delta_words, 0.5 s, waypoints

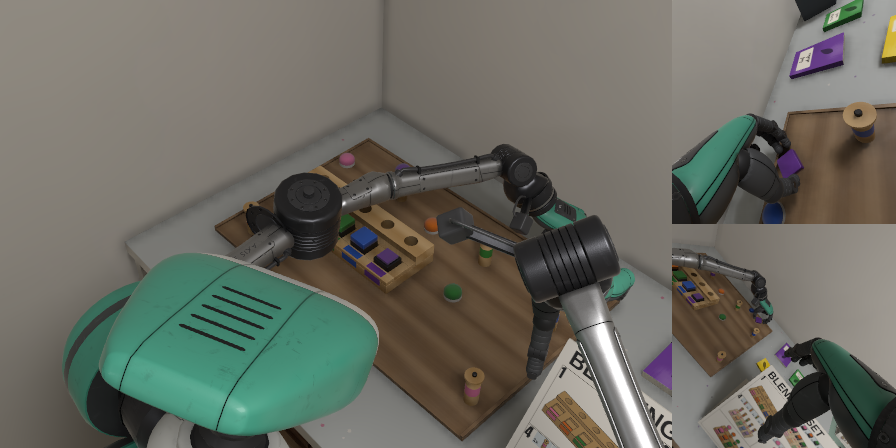R 210 649 542, 0 100 0, 52 0 85, 96, tips 15 -12 123, 21 106 124, 4 106 125, -13 107 122, -28 104 102. L 349 979 937, 0 100 0, -98 0 18, 39, tips 15 -20 124, 24 -74 125, 6 -74 125, -10 -40 66, -21 -39 59. Base. Camera 1009, -1 68 73, 100 2 0

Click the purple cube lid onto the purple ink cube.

R right 0 L down 7 tipaway 0 close 1t500500500i500502500m500501500r500500500l500500500 B500500500
